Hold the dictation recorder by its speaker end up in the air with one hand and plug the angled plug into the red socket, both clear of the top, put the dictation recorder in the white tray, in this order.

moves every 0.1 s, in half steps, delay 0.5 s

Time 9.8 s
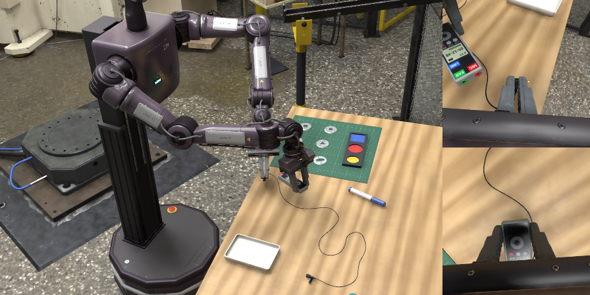C536 R546805607515597481417502444037e450756629 L518807628501561421400504502005e520720745

R475480474501552496500 L545478480488456493500
R475480474501552496500 L543480479488456493500
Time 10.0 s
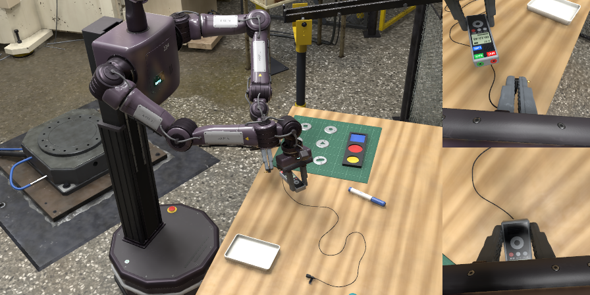C536 R544802604512597480408504462037e450758629 L523802633514558419401505487005e520719752

R475480477503552497500 L542480480488456490500
R476480478504550495500 L542478480488456490500
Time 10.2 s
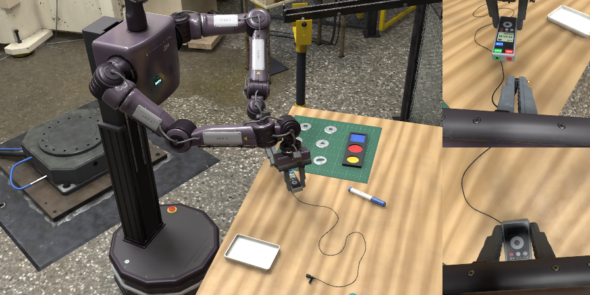C536 R542800601509597479402505482037e449759629 L529798634528553420405507471005e520720754

R480484481503542497500 L537480476488458493500
R483488486501530498500 L528482472489464494500
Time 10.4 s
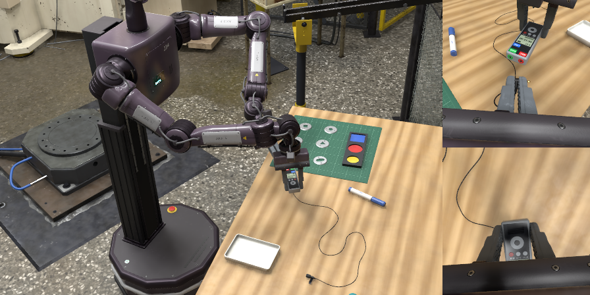C536 R539798598506597478400507502037e449758628 L534796632543549424411507455005e520722751

R489492494500516500500 L508490471494478495500
L490496474497490497500
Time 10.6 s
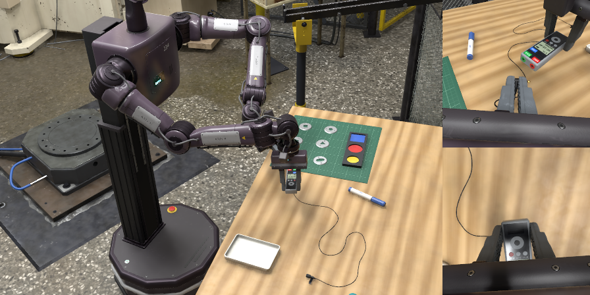C536 R537796595503597477403508522037e448759627 L540794630556544430420507440005e520725747

R497498503500500500500 L485498480
L489498488
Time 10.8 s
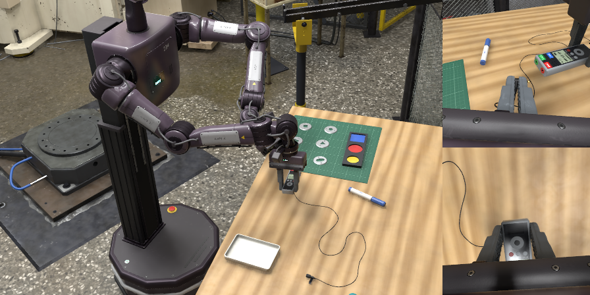C536 R535794593501598478407509537037e448758626 L543792628566540436429507430005e519729741

L494500495
hold
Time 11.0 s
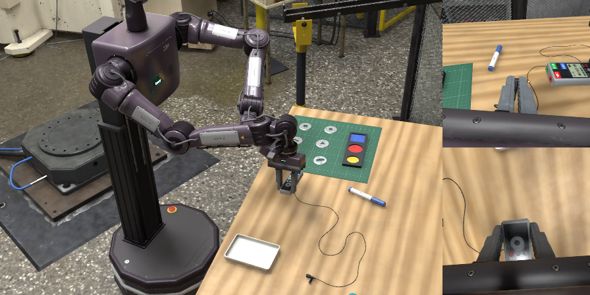C536 R533793591499598479415510552037e448758626 L548790624578535448443505418005e517733735

hold
hold
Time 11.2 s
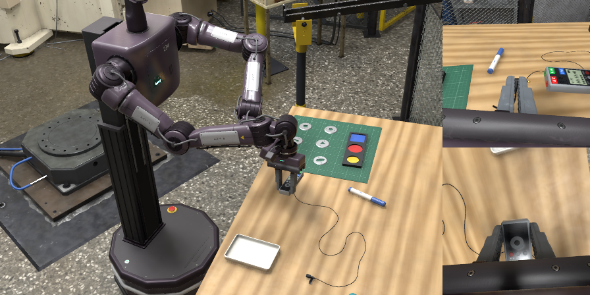C536 R533792590498598479416510554037e448758625 L548790621580533451447505416005e516734730

L491498498
L485498496499498502500
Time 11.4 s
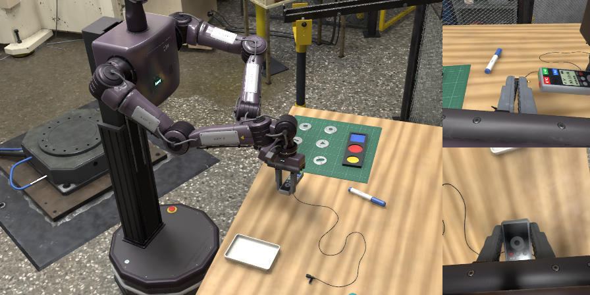C536 R533792590498598479416510554037e448758625 L547790619581533451447504415005e515735729

L487498494
L494498495
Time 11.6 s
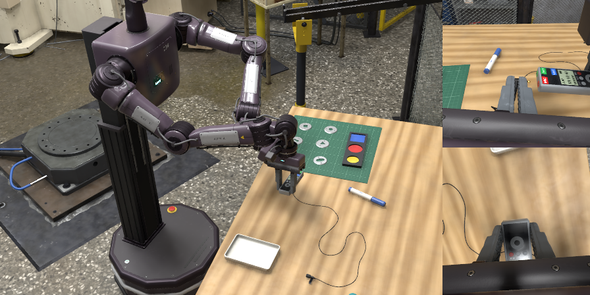C536 R533793590498598479416510554037e448758625 L547790619581533451447504416005e515735728

L495498496
L495498496
L494498495
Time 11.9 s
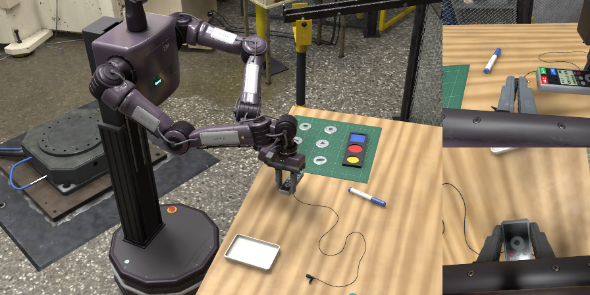C536 R533793590498598479416510554037e448758625 L546790619581533451447504416005e515735728

L492500494
L489500491
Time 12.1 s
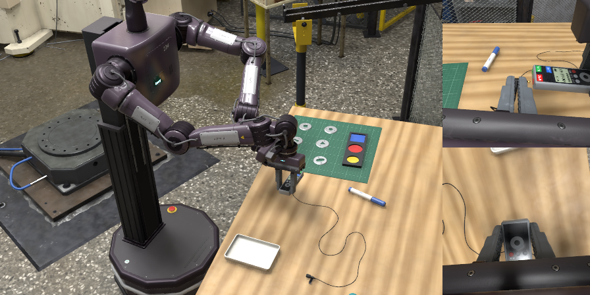C536 R533793590498598479416510554037e448758625 L545790618581534451447504415005e514736727

L489500491500502500500
L488498493499504502500
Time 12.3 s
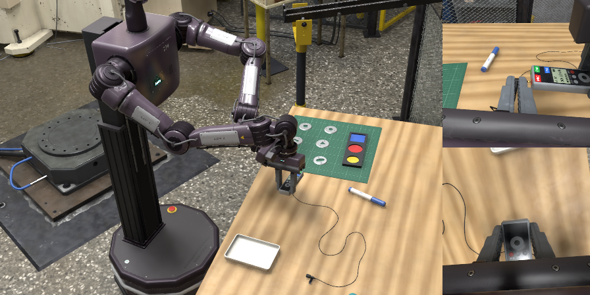C536 R533793590498598479416510554037e448758625 L544790617581534451447504415005e514736727

L488498493
L491498495
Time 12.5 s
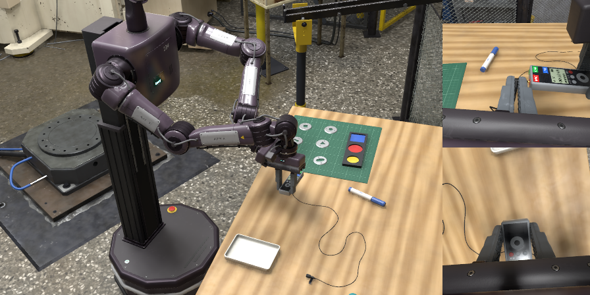C536 R533793590498598479416510554037e448758625 L544790617581534452447504415005e514737726

hold
hold
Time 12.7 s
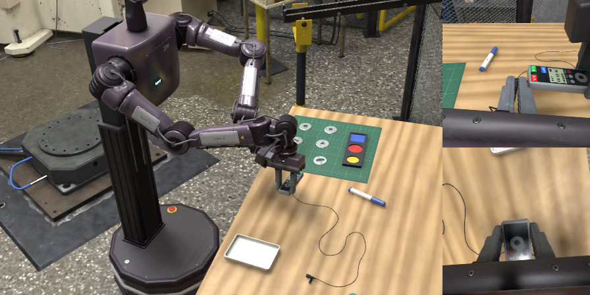C536 R533793590498598479416510554037e448758625 L544790616581534452448504415005e513737725

L496498502500502500500
L501496506
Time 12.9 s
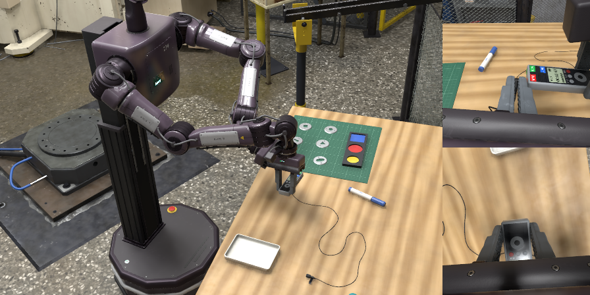C536 R532793590498598479416509554037e448758625 L543790615581534452447504415005e513737725

L502496507
L502498507498500499510
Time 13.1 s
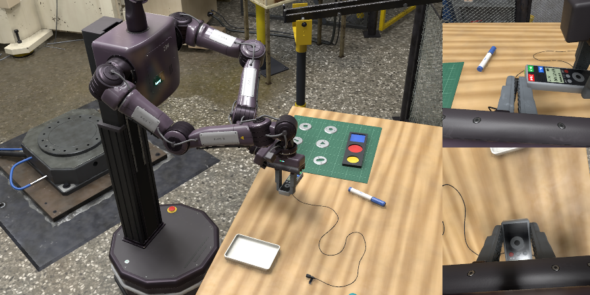C536 R532793590498598479416509554037e448758625 L543790615581534452447504415005e513737724

L501498506500498497505
hold
hold
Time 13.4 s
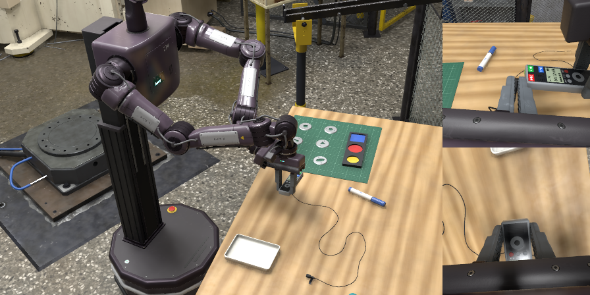C536 R532793590498598479416509554037e448758625 L543790615581534451447504415005e513737725

hold
hold
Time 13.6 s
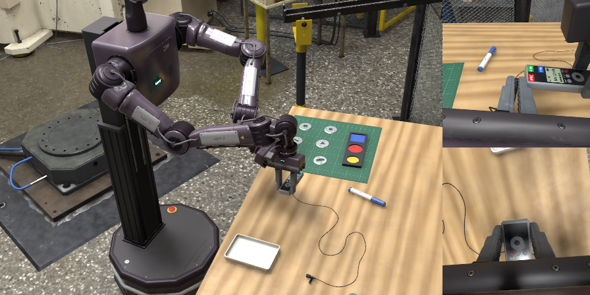C536 R533792590498598479416510554037e448758626 L543790615580534451447503415005e513737725

L497498503
L493500505
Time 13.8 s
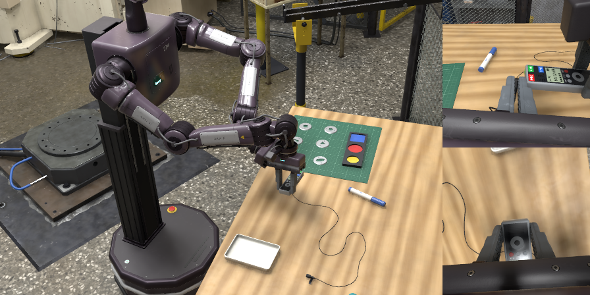C536 R533793591498598479416510554037e448758626 L543790616581533451447504415005e513737725

L491500508
L487496510
